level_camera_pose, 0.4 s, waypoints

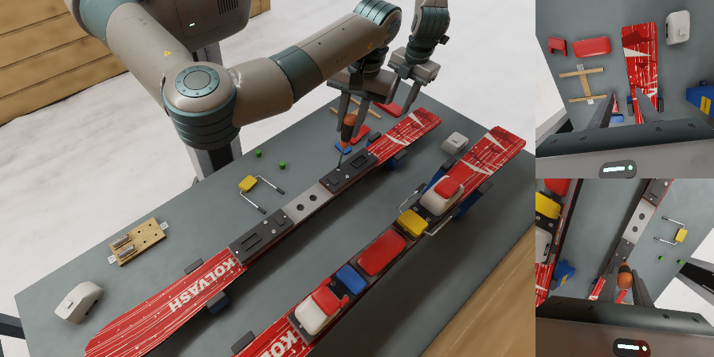R 176 535 527, 0 100 0, -85 0 52, 29. L 385 657 743, 0 100 0, 62 0 -78, 50. Base. Camera 801, -3 81 58, 100 4 0
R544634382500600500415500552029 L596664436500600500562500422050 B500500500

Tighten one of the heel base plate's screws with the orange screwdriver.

R544634382500600501414500449000
